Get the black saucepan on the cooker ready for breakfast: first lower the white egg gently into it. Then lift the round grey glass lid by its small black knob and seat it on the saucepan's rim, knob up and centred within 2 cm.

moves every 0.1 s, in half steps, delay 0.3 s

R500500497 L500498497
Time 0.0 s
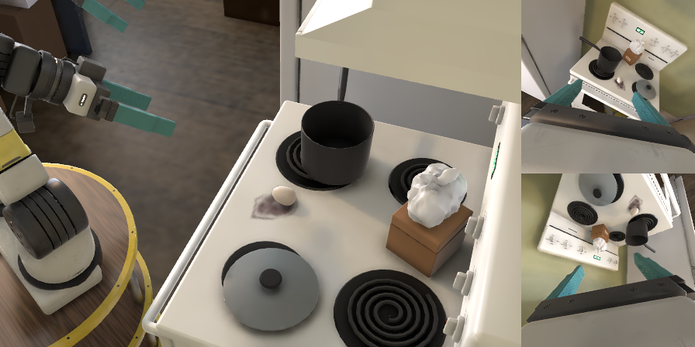C546 R456657434576561523453527584110e348645478 L426678542579559480486485402110e307631497

hold
R502500490499500501500
R505502482496500501500
R512502472493500501500e505490482
R518502464487500501500e505484473
R523504455483500503500e512482469
R528506448480498505500e516478465
R534506440477498505500e522474457
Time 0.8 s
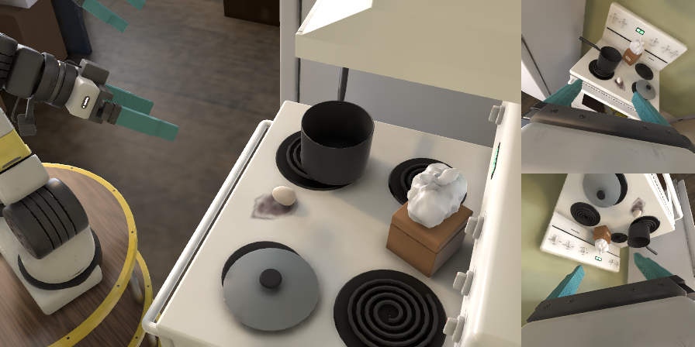C546 R458657430576562520453531583110e349643474 L426678542579559480486485402110e307631497

R542508431473496504500e525472451
R550506425469496505500e529472447
R558506422466494505500e536472443
R565506423463490505500e542472440
R559526443472488508500e538478438
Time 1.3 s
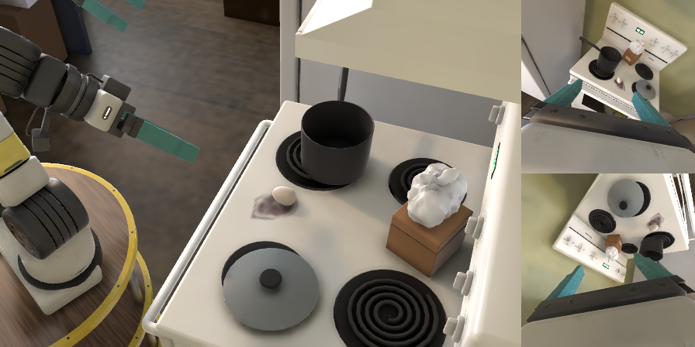C546 R468659414572569508449546572110e355635461 L426678542579559480486485402110e307631497

R544556474486488514500e527484435
R534576498493486518500e524488435
R531584512495484521500e529490435
R532588519495484521500e537490437
R533590526493480521500e544492441
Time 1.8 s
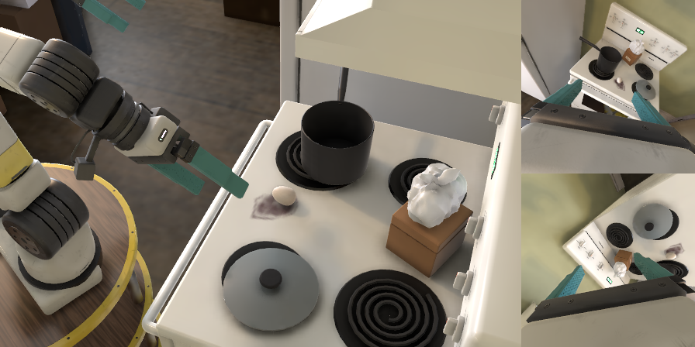C546 R484668400565576498436555554110e365629443 L426678542579559480486485402110e307631497

R532592533488478522500e553494446
R533590540485476522500e559494454
R530588549484474521500e563496462
R527586554483472519500e566498470
R526584558481470515500e568500481
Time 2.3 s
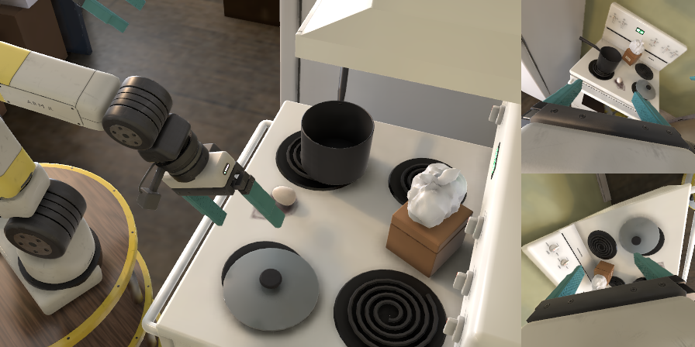C546 R494693408547588502417543535110e378627428 L426678542579559480486485402110e307631497

R523580564480468514500e569502491
R519576568477466514500e571502501
R516572571477466511500e569504511
R513566574477466508500e565504521
R511560575476464507500
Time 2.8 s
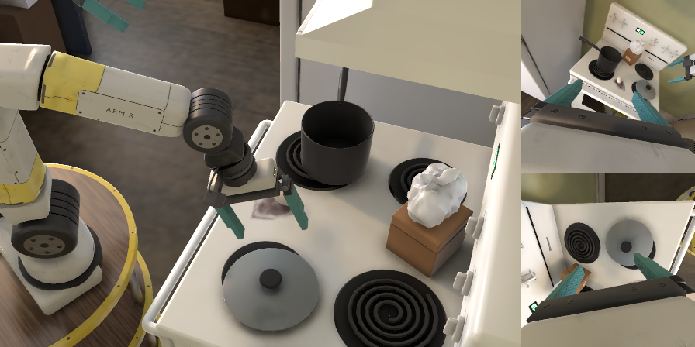C546 R502717425531595496405531502110e398627423 L426678542579559480486485402110e307631497

R511558578476462504500
R510554579477460500500
R507548579479460498500e543508553
R503544578479462498500e537510562
R500540583479460498500e533510566
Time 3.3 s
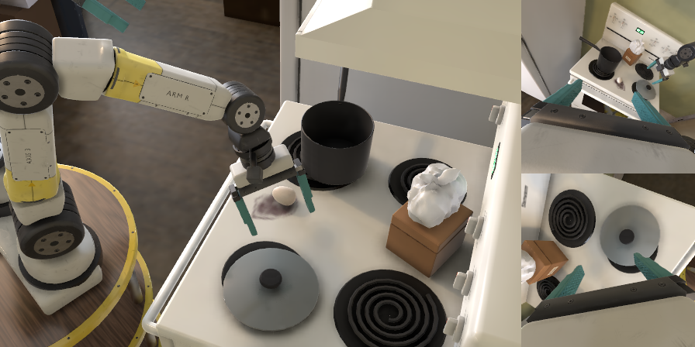C546 R506735446528594484410521463110e415629432 L426678542579559480486485402110e307631497

R497536578480464497500e526510561 L497500500
R493532571483466497500e517510558
R490528568485468495500e510510557
R490524562487470496500e506510552
R489522555489472497500e502510548
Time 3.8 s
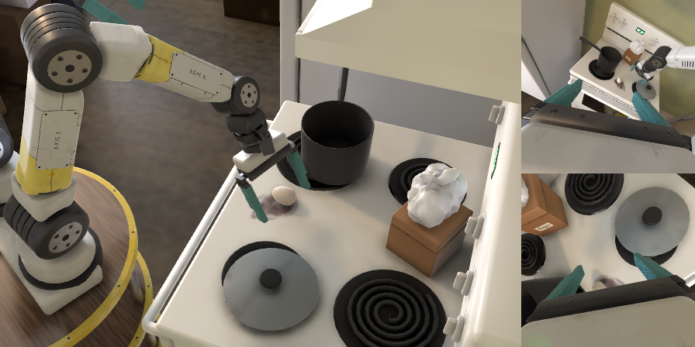C546 R507747468537590477430511430110e422632448 L426678542579559480486485402110e307631497

R488518548489476497500
R486514544492480497500
R488512537493482498500
R491510528494484497500
R493508521496490499500e494506525
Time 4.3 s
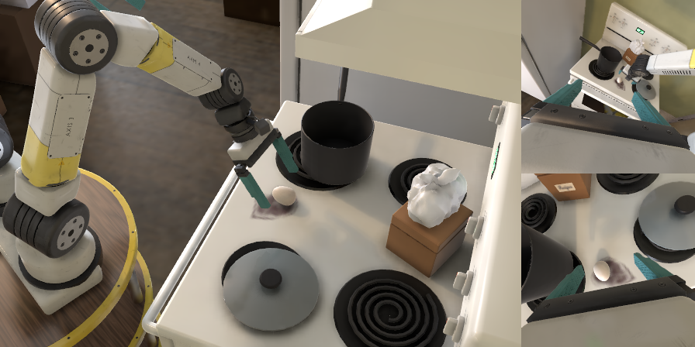C546 R504753484546586477451503413110e423634460 L426678542579559480486485402110e307631497

R493504513497494500500
R497500506499496499500
hold
R499500499
hold
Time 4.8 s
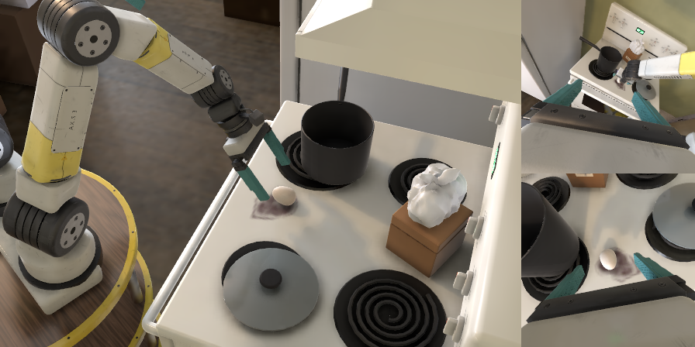C546 R502756491550584478461500408110e422635465 L426678542579559480486485402110e307631497

hold
hold
hold
R499496496
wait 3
R501510496500500500460
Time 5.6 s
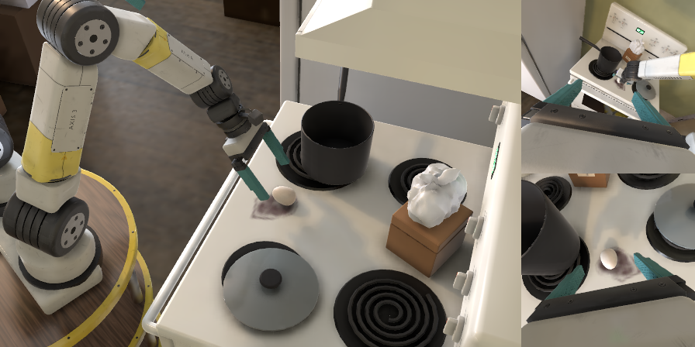C546 R502756491550584479461500408110e421635465 L426678542579559480486485402110e307631497

R507522493500500500460
R516532490500500500460
R521540488
R520536489501500499466
R516530490
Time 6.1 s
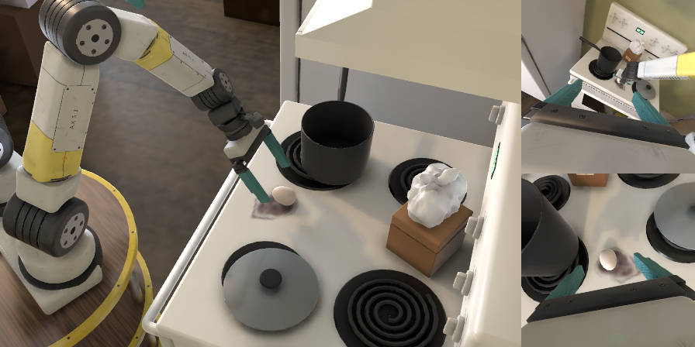C546 R503759490550584478461500408098e424637468 L426678542579559480486485402110e307631497

R511522492
R509514495
R503508497
hold
hold
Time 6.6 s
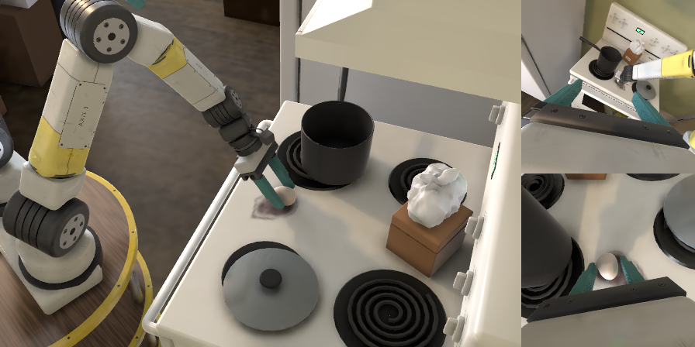C546 R508768487550584479461500408053e428641474 L426678542579559480486485402110e307631497

hold
R499498499500500500492
hold
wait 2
R499498499500500500492
hold
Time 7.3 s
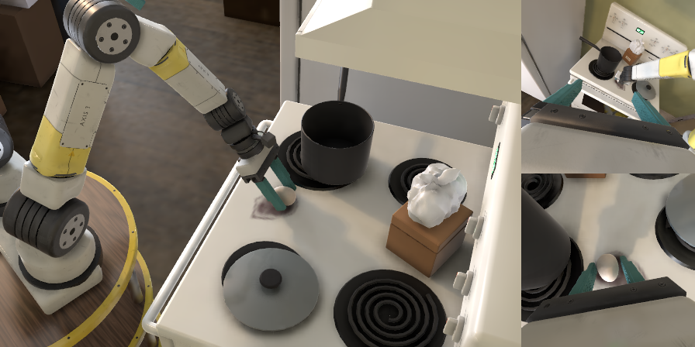C546 R508769487550584479461500408050e428641475 L426678542579559480486485402110e307631497

hold
R499500499500500500492
R499498499
R499496499
R499490499
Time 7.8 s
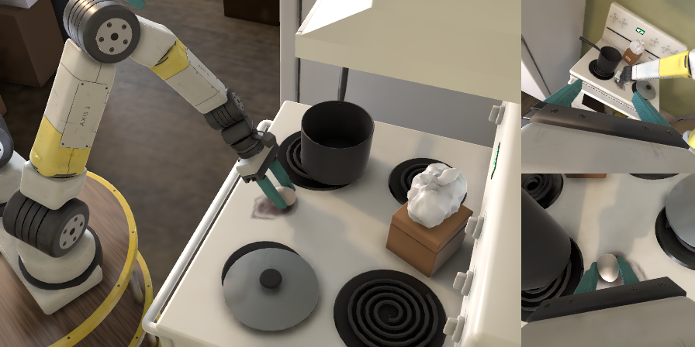C546 R508768487550584479461500408042e428641475 L426678542579559480486485402110e307631497

R499484499
R499480499
R499478499
R499482499
hold
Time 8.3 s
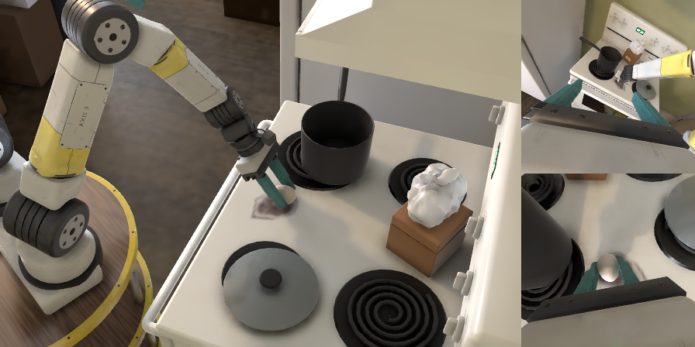C546 R508766487550584479461500408042e427640472 L426678542579559480486485402110e307631497

hold
hold
R499482499500498500500
R499462499500496500500
R499438499501490501500
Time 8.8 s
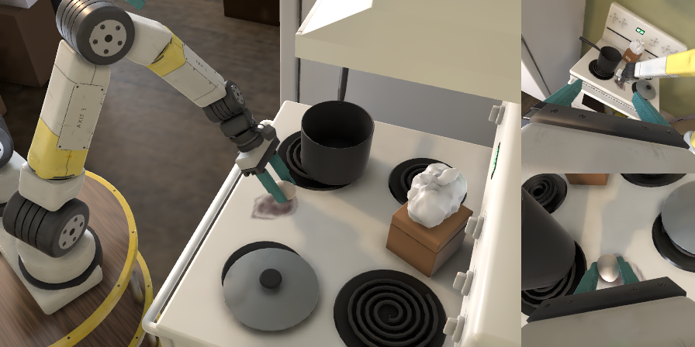C546 R508763487550584479461500408042e427639471 L426678542579559480486485402110e307631497

R501418501501484501500
R506404506500480503500
R511400514501476504500
R526406525501474504500
R542416538500472503500
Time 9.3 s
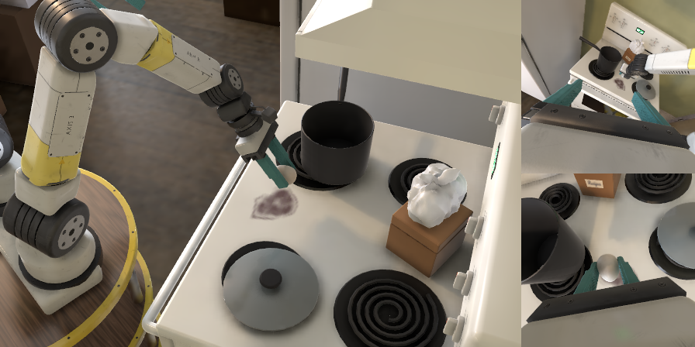C546 R509745488551585485472500404042e421632455 L426678542579559480486485402110e307631497

R557434551500472503500
R568454559500472503500
R574474565500472503500
R575488566501474501500
R574502562503480500500
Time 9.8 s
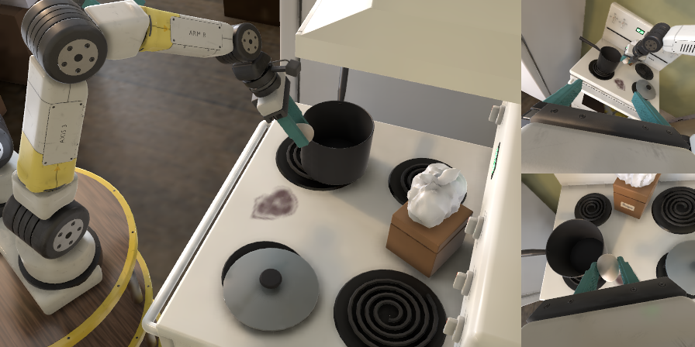C546 R522725500550587498497500400042e423633452 L426678542579559480486485402110e307631497

R567512555501486499500
R547518540500492500500
R528518523
R513510510
hold
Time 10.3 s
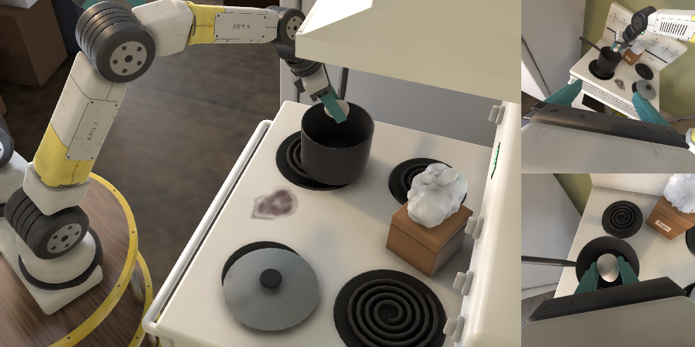C546 R541726516547588506514500401042e439642463 L426678542579559480486485402110e307631497

hold
R497498497
R497502497
R497512497500500503500
R497526497498500510500
R496542499497500517500
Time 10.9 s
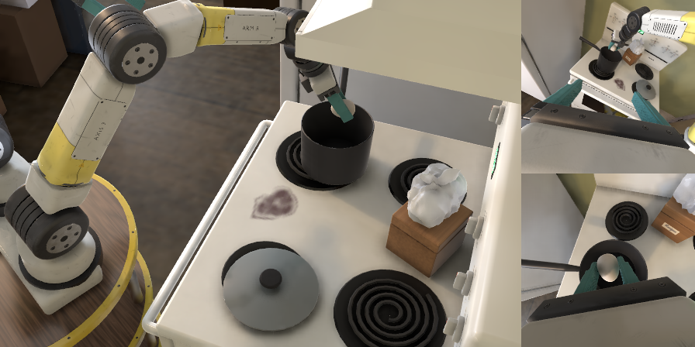C546 R543728518548588507514500401042e440644464 L426678542579559480486485402110e307631497

R496554499497500523500
R494560500498500527500
R493562498498500527500
R496570499497500523500
R496574499498500516500
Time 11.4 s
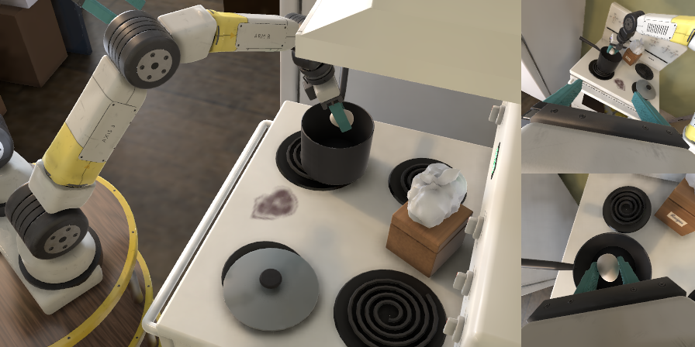C546 R542739518534594505514500401042e450651467 L426678542579559480486485402110e307631497

R496568499500500508500
R497554497
R499534499
R499520499
R499512499
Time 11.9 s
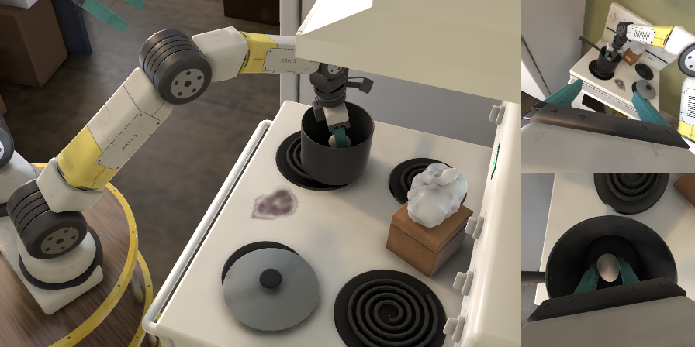C546 R541758517519598503514500401042e459661470 L426678542579559480486485402110e307631497

R499510499
hold
R499504499500500500520
hold
hold
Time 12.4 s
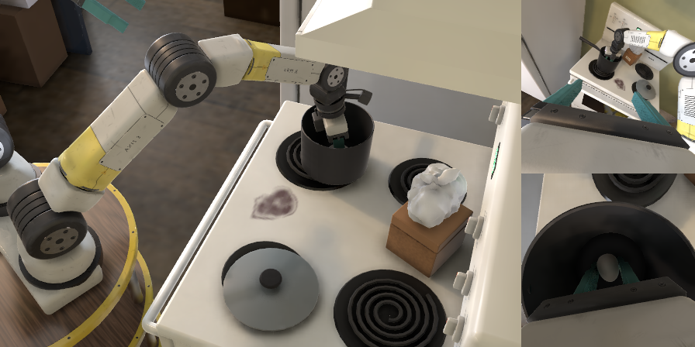C546 R541763517519598503514500401042e459662471 L426678542579559480486485402110e307631497

hold
hold
hold
hold
R497498500
hold
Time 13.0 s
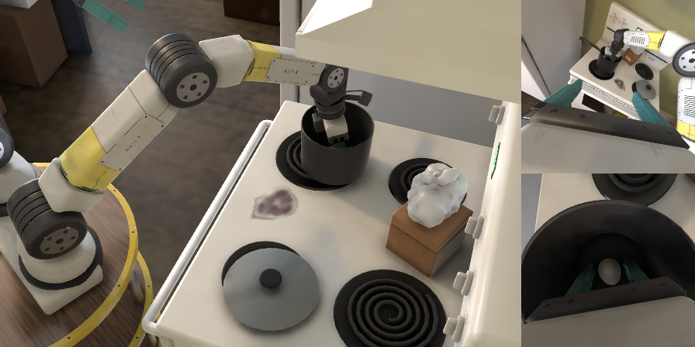C546 R541764517519598503514500401062e460663471 L426678542579559480486485402110e307631497

hold
hold
R499482499
R499462499
R499436499500500497500
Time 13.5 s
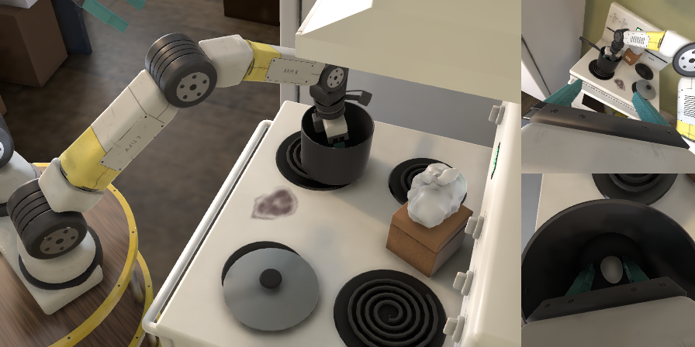C546 R541764518519598503514500401062e459663471 L426678542579559480486485402110e307631497

R500416500500500492500
R501406499502500482500
R503404497505500470500
R497404489506502466500
R491410473505506468500
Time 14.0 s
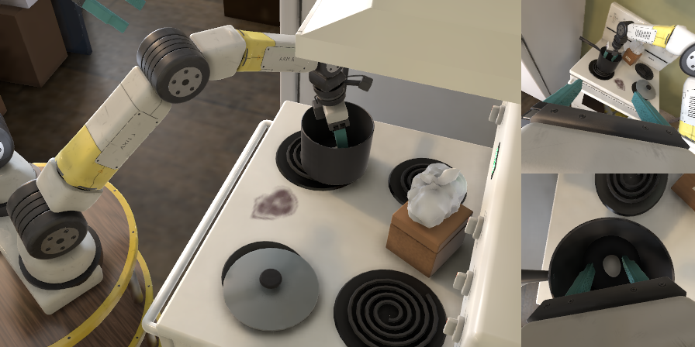C546 R542748518524597503514500401062e453655469 L426678542579559480486485402110e307631497

R471438447502508479500
R453470426500512492500
R446494413500514497500
R444508410500514500500
R444512410499516501500
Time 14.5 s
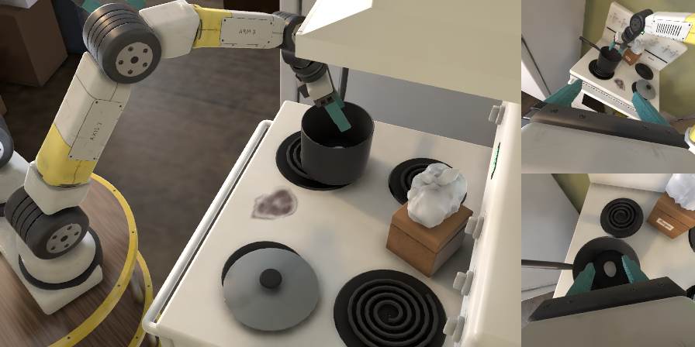C546 R538727509548588505509501400062e433638458 L426678542578559480486485402110e307631497

R442512411499516501500
R442512411499516501500
R442512411499516501506
R444512410499516501500
R442512411500518500500
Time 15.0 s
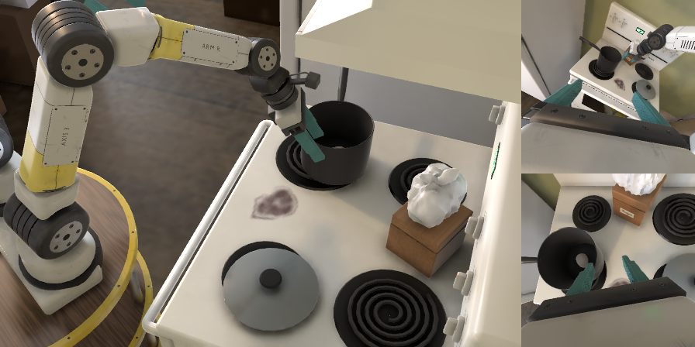C546 R523729485549587498495501400062e420631444 L426678542578559480486485402110e307631497

R442512411500518500500
R442510411499516501500
R442510411499516501500
R442512411497516500500
R444516410497514500500
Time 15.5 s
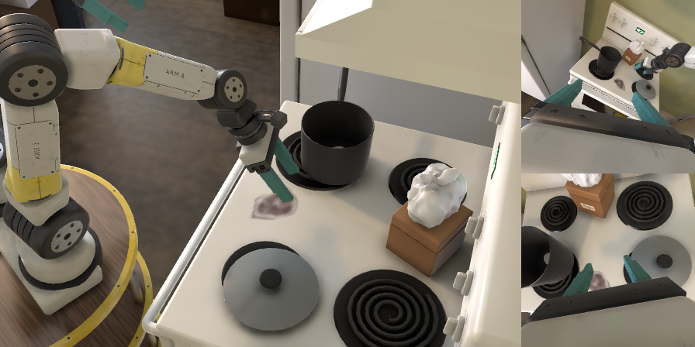C546 R507733460548587491479501402068e407628427 L426678542578559480486485402110e307631497

R449520413499512501500
R466534422500512500500
R483548433500510500500
R497546459
R506532480
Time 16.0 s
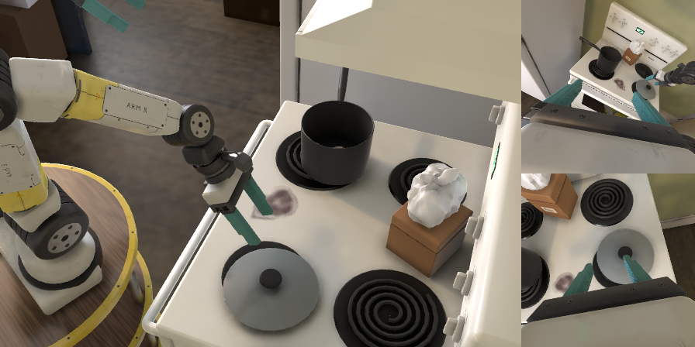C546 R493738436546587484467500406068e396629415 L426678542579559480486485402110e307631497

R506516492
hold
hold
hold
hold
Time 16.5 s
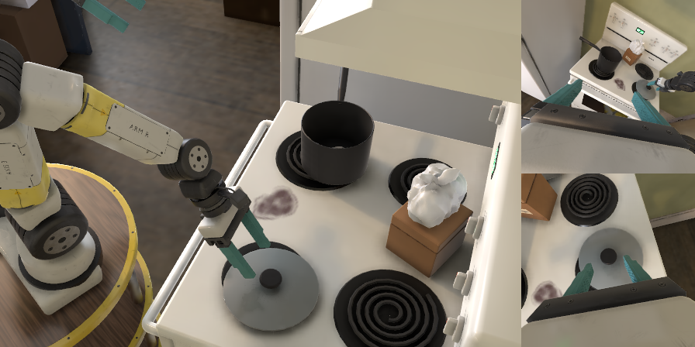C546 R493747428545587482464500407068e400628419 L426678542579559480486485402110e307631497

hold
hold
R499500501
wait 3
R504508496
R510522493
R517536492
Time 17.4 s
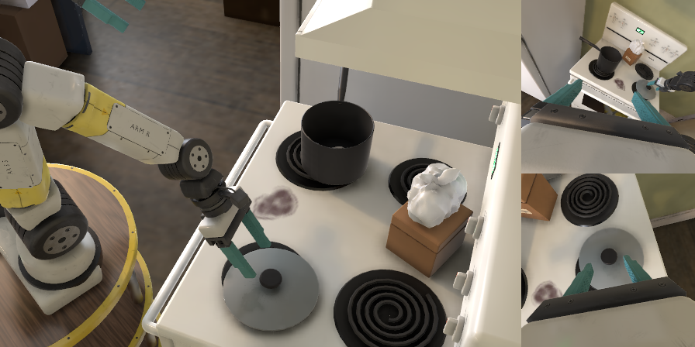C546 R493747428545587482464500407068e400628420 L426678542579559480486485402110e307631497

R520542489
R520540489
R516532490
R510522493500500500500
R507516496
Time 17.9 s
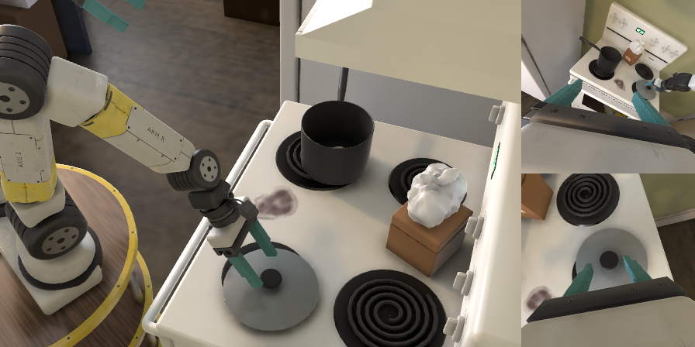C546 R497756426545587482464500407068e412629428 L426678542579559480486485402110e307631497

R503508497
hold
R499498499
R499498499500500500460
R499498499500500500460
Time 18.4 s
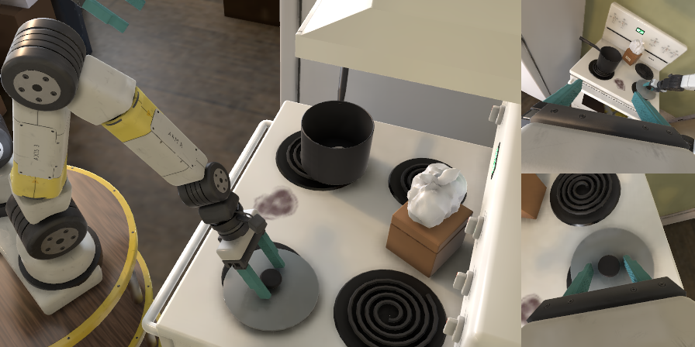C546 R500761425545588482464500407068e418630432 L426678542579559480486485402110e307631497

R497498500500500500460
hold
hold
R499500499500500500460
R499500499500500500490
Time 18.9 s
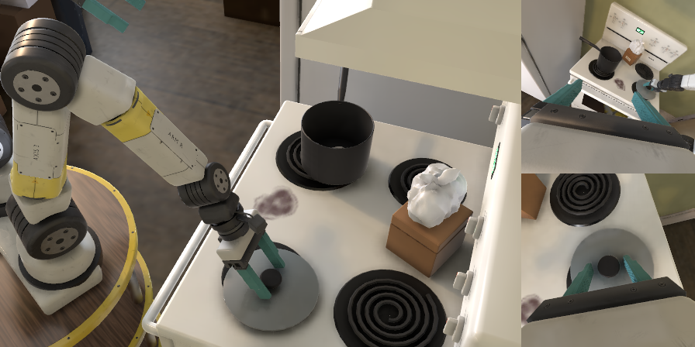C546 R500761425545588482464500407065e418630432 L426678542579559480486485402110e307631497

R499500499500500500490
R499500499500500500490
R499498499
R499494499
R499486499
R499480499
R497478500
